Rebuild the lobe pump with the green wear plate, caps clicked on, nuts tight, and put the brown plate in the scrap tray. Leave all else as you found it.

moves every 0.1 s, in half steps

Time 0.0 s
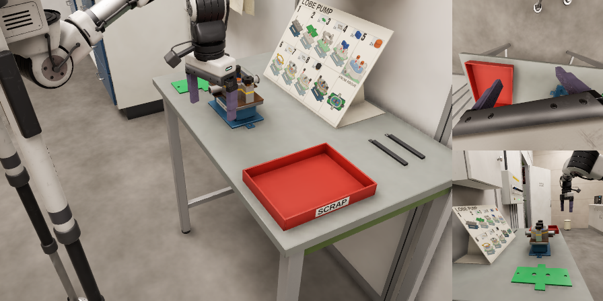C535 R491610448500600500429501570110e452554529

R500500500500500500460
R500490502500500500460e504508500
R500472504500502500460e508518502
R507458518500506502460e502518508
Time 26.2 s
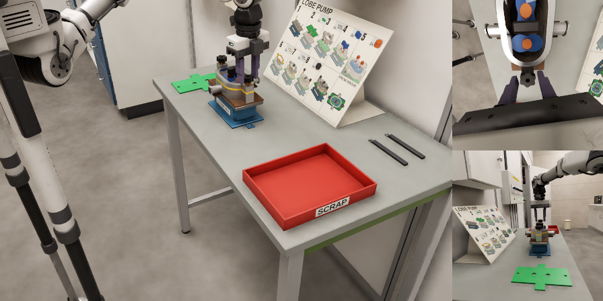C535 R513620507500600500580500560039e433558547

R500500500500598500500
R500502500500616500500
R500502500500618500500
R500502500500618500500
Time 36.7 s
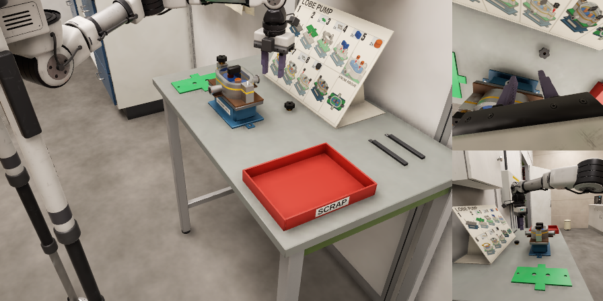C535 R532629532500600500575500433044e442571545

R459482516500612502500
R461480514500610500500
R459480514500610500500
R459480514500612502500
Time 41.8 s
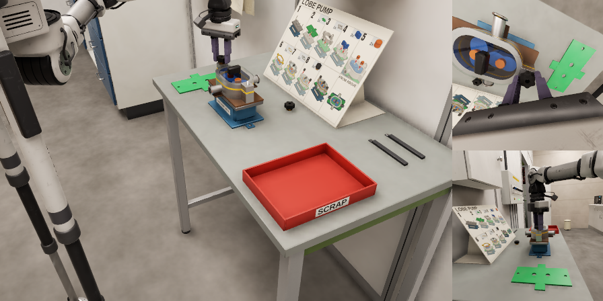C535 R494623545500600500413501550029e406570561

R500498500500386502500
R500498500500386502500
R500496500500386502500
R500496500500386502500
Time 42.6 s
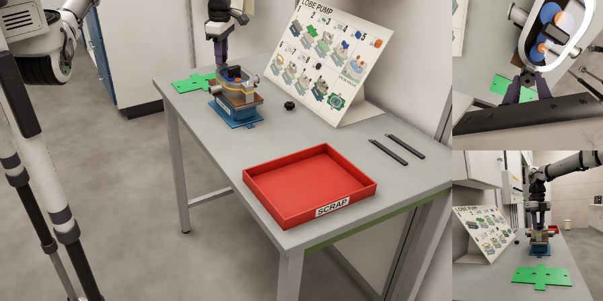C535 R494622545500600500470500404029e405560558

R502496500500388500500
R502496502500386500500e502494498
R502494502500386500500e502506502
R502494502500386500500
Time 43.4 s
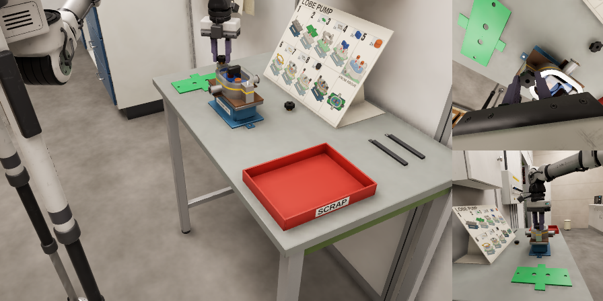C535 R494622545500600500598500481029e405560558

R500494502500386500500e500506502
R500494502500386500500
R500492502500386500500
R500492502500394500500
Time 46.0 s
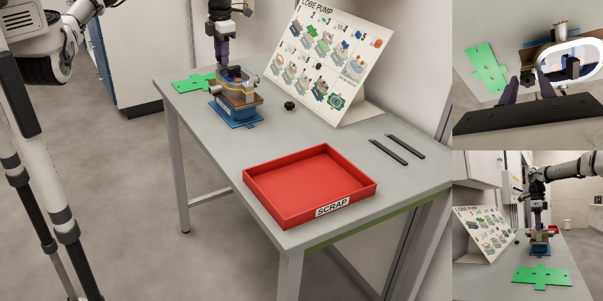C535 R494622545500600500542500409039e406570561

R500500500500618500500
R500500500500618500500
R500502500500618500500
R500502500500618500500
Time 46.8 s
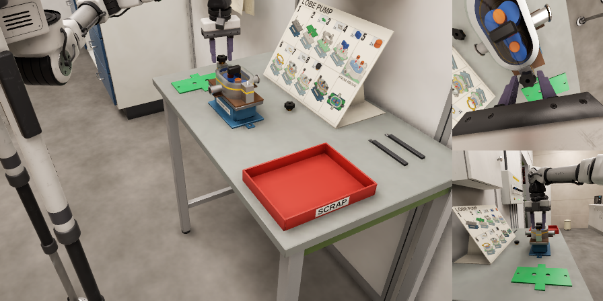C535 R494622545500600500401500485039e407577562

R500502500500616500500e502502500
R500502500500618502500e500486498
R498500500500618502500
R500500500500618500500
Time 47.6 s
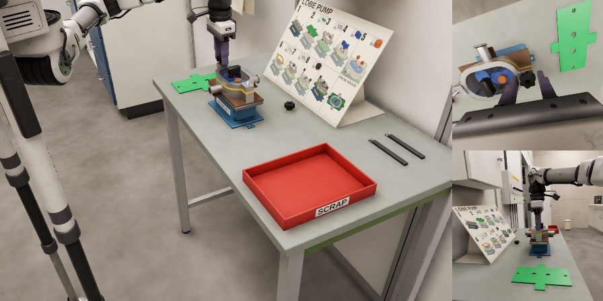C535 R494622545500600500459500591034e407578562

hold
hold
R500500500500474500500
R500500500500426500500
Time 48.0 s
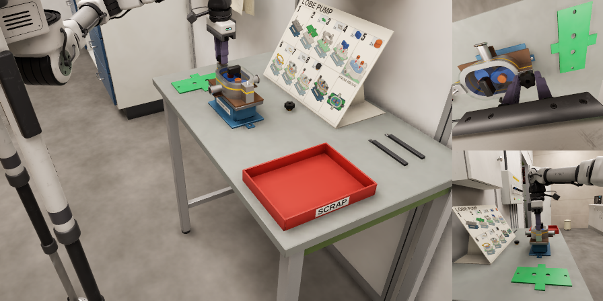C535 R494622545500600500452500588029e407578562

R500500500500394500500
R500500500500384500500
R500500500500382500500
R500500500500382500500
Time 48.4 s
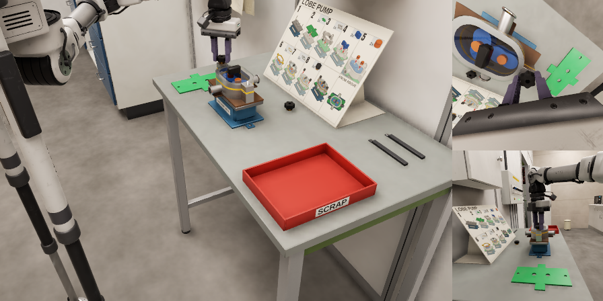C535 R494622545500600500406500535029e406574562

R500498500500382500500
R500498500500382500500
R500498500500382500500
R500498500500382500500
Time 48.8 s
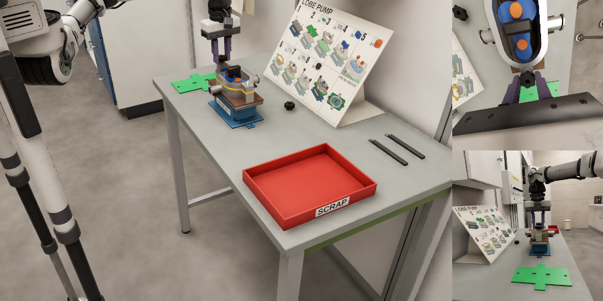C535 R494622545500600500413500451029e406570561

R500498500500382500500e498482496
R500498500500382500500
R500498500500382500500
R500496500500382500500
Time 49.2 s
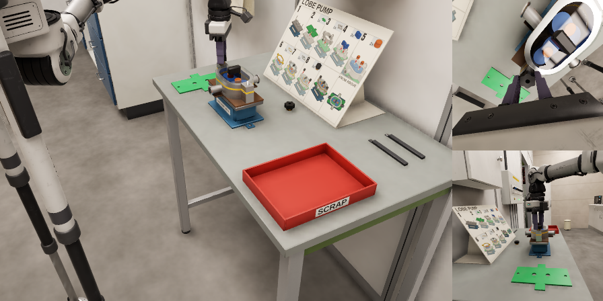C535 R494622545500600500493500400029e405565560

R500496500500382502500
R500496500500384502500
R500496500500384500500e500476492
R500496500500382500500e500500500
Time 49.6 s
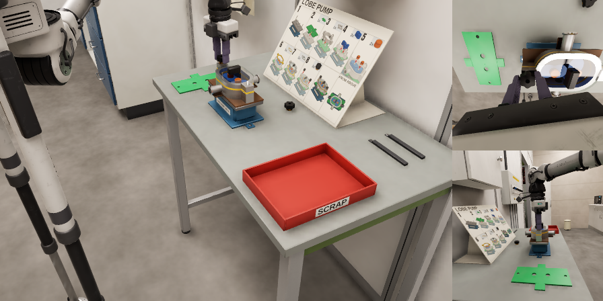C535 R494622545500600500571500430029e405560558

R500496500500382500500e502504502
R500496500500382500500
R500496500500382500500e502500500
R500494500500382502500
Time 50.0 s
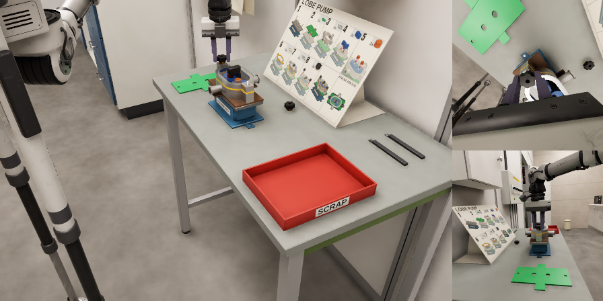C535 R494622545500600500600500499029e405560558

R500494500500382500500e502486494
R500494500500382500500
R500494500500408500510
R500494500500454500500
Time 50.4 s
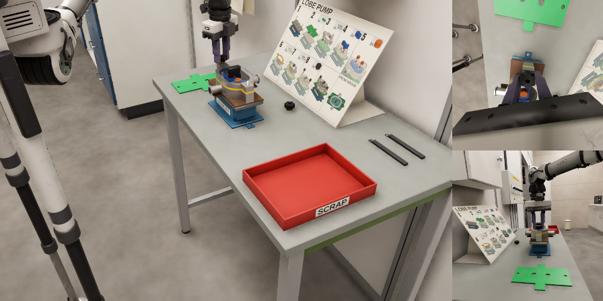C535 R494622545500600500562500578029e405556557

hold
hold
hold
hold
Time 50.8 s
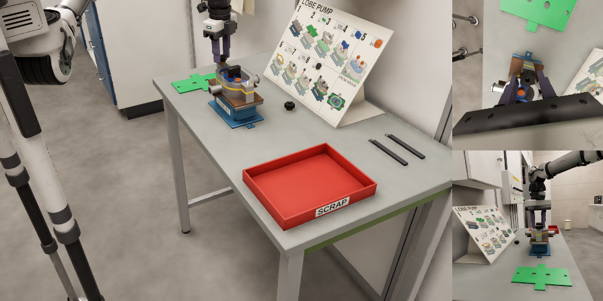C535 R494621545501600500558499582039e405555557

hold
hold
hold
R500502500500548500500
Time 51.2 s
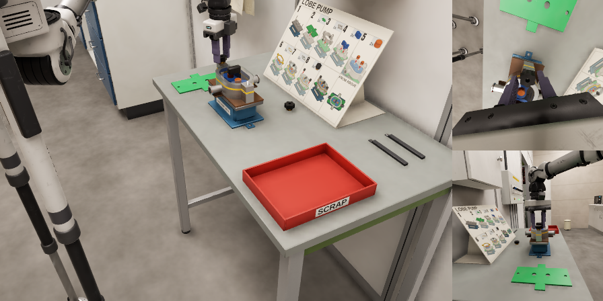C535 R494621545500600500561500579039e405555557

R500502500500598500500
R500502500500616502500
R500500500500616500500
R500500500500618500500
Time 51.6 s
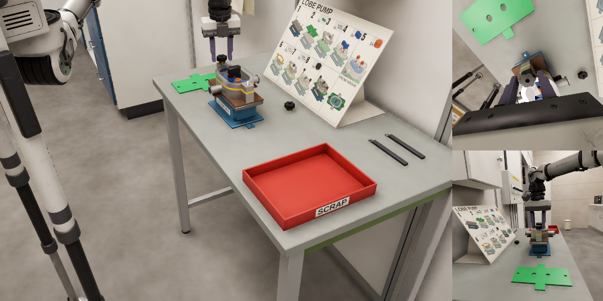C535 R494621545500600500600500507039e405561559

R500500500500618500500
R500502500500618500500
R500500500500618500500
R500500500500618500500
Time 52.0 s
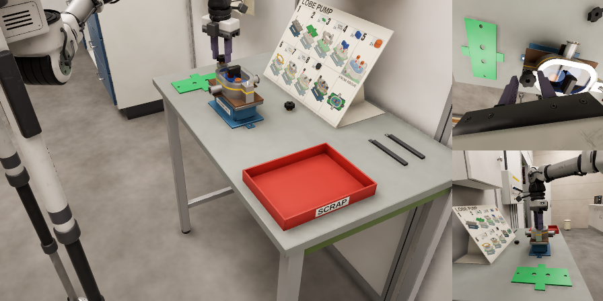C535 R494621545500600500569500427039e405566560

R500500500500618500500
R500502500500618500500
R500502500500618500500
R500500500500616500500
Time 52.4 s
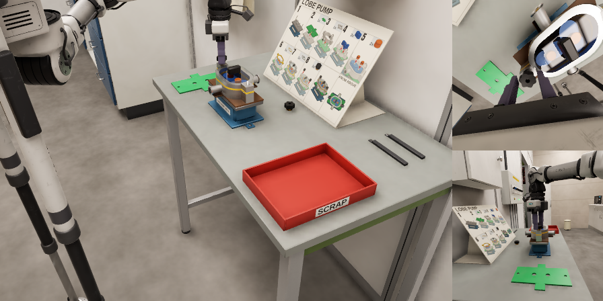C535 R494622545500600500489500401039e406571561

R500500500500616500500
R500502500500618500500
R500500500500618500500
R500500500500618500500
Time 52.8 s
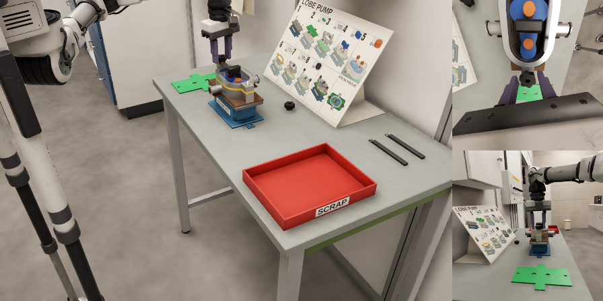C535 R494622545500600500423501436039e406575562

R500502500500618502500
R500500500500618502500
R500500500500618500500
R500500500500616500500e496492500
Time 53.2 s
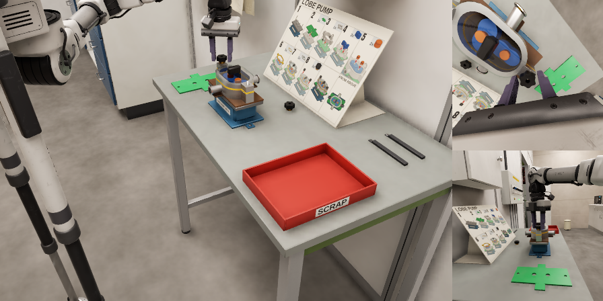C535 R494622545500600500404500529039e407578562

R500502500500616500500
R500500500500618500500
R500502500498610500460
R500500500500570500500
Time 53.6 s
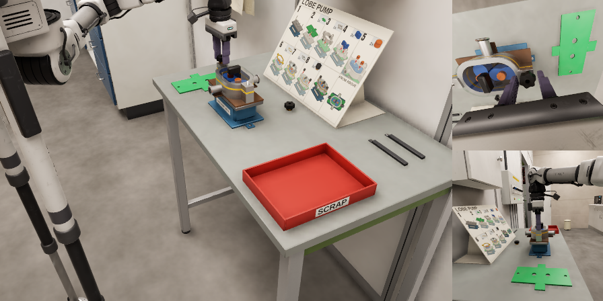C535 R494622545500600500454500589039e407578562

hold
hold
hold
hold
R500500500500492500500
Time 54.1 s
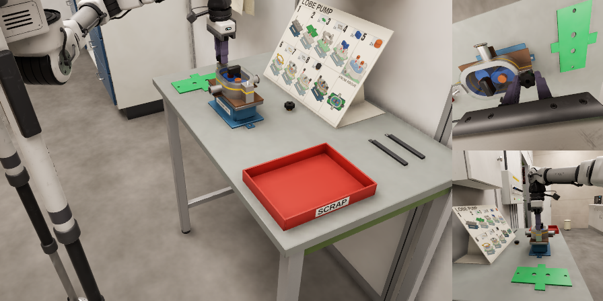C535 R494622545500600500458500591030e407578562

R500500500500452500500
R500500500500408500500
R500500500500386502500
R500500500500382502500
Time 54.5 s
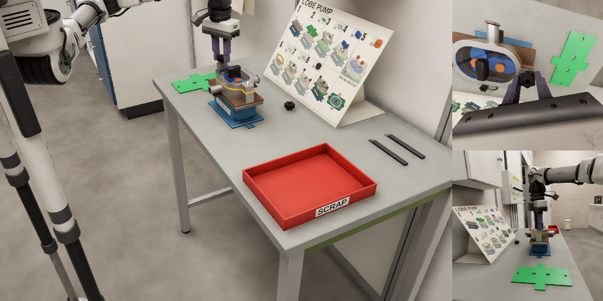C535 R494622545500600500416500554029e407576562

R500498500500382500500
R500498500500384500500
R500498500500384500500
R500498500500382500500
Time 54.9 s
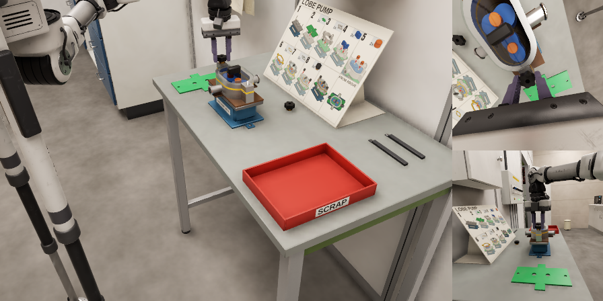C535 R494622545500600500404500471029e406572562

R500498500500382500500
R500498500500382500500
R500498500500382500500
R500496500500382500500
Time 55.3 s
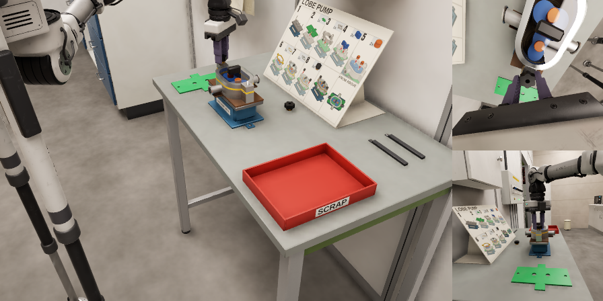C535 R494622545500600500461500408029e405567561

R500496500500382500500
R500496500500382500500
R500496500500382500500
R500496500500382500500e500478492
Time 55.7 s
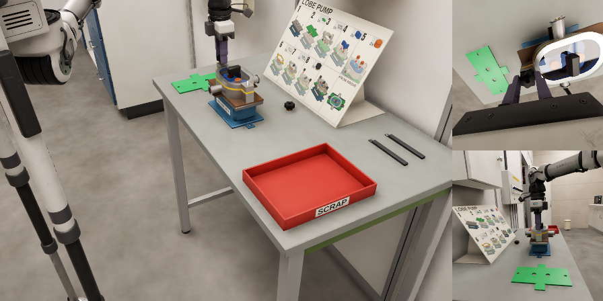C535 R494622545500600500545500411029e405561559

R500496500500382500500e500490496
R500496500500382500500e500502500
R500496500500382500500
R500494500500382500500e502506502
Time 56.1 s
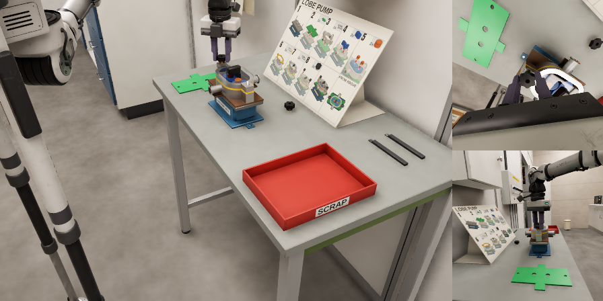C535 R494622545500600500594500467029e405560558

R500494500500382500500
R500494500500382500500e500488496
R500494500500382500500
R500494500500390500510
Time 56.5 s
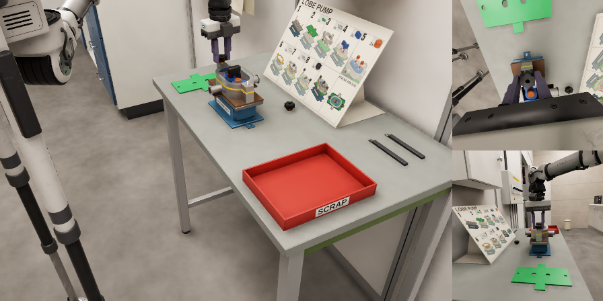C535 R494622545500600500586500551029e405558558

R500494500500432500500
R500494500500474500500
hold
hold
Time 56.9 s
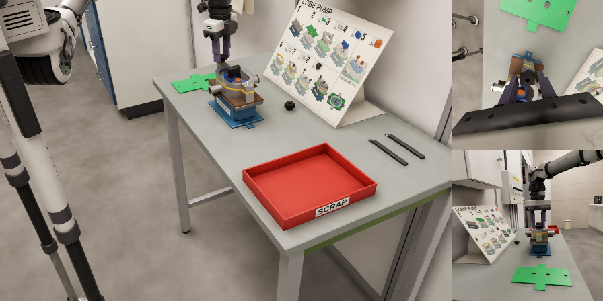C535 R494621545500600500557500582039e405555556

hold
hold
hold
R500500500500550500500
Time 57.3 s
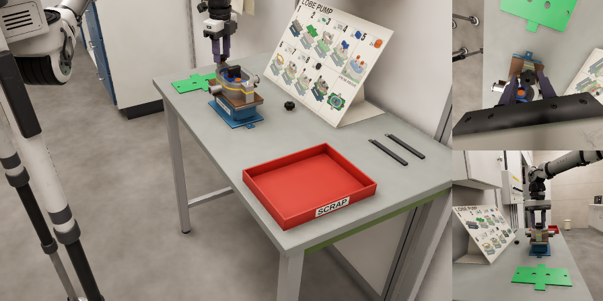C535 R494621545500600500561500579039e405555557

R500502500500598500500
R500502502500616500500
R500500500500618500500
R498500500500618500500
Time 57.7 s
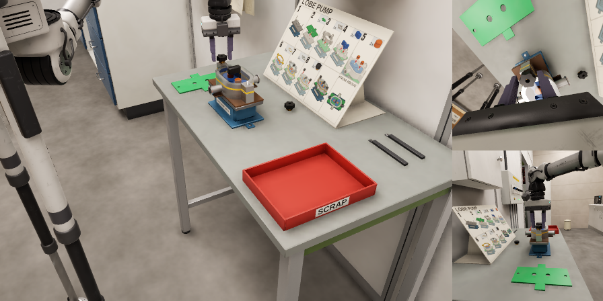C535 R494621545500600500600500506039e405561559

R500500500500618500500
R500502500500618500500
R500502500500618500500
R500502500500616500500
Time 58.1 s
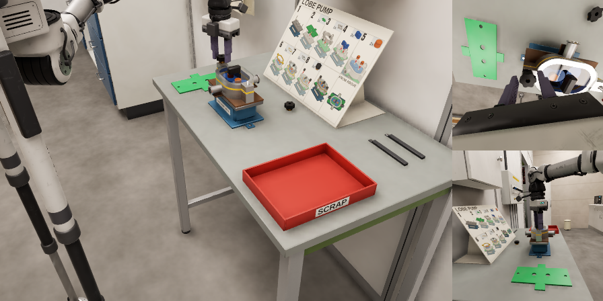C535 R494621545500600500569500427039e405566560

R500500500500616500500
R500500500500618500500
R500500500500618500500
R500500500500618500500
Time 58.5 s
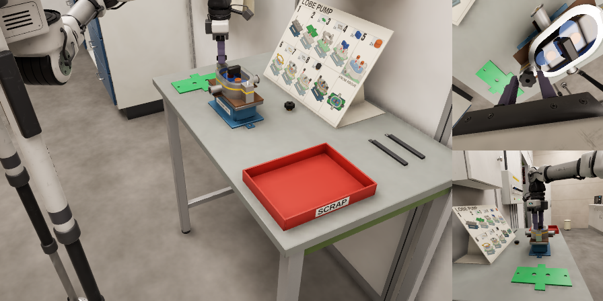C535 R494621545500600500489500401039e406571561

R500502500500618500500
R500502500498618500500
R500500500500618500500
R500500500500616500500
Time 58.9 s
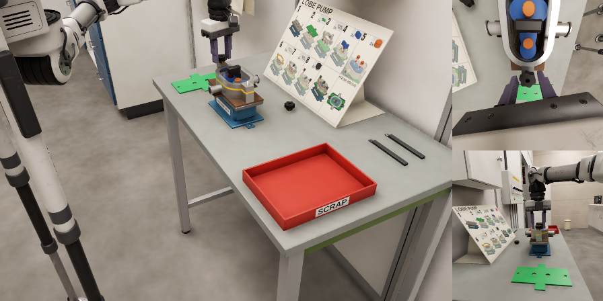C535 R494621545500600500423500436039e406575562

R500500500500616500500
R500500500500618500500
R500502500500618500500e502502500
R500502500500618500500e500488498
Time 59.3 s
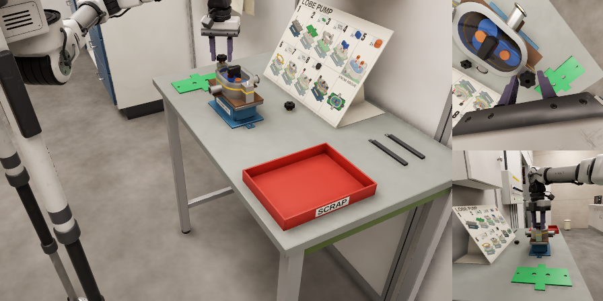C535 R494622545500600500404500528039e407577562

R500500500500618500500
R500500500500618500500
R500500500500610500460
R500500500500568500500
